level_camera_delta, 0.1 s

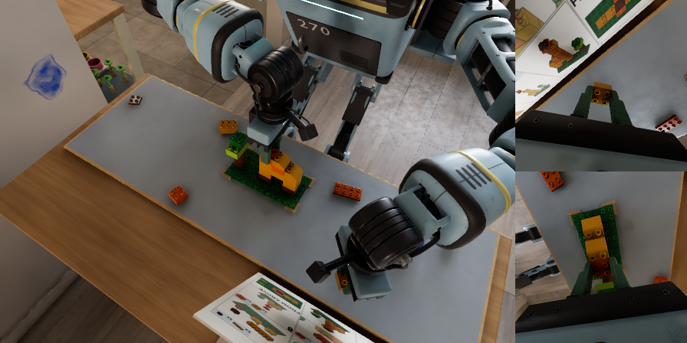R 32 547 429, 0 100 1, -52 1 -85, 30. L 170 596 171, 0 100 0, -13 0 99, 30. Base. Camera 660, 1 82 57, 100 -1 0

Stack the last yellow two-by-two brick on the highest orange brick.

R500500500500500500510 L500500500500500500470 B500500500
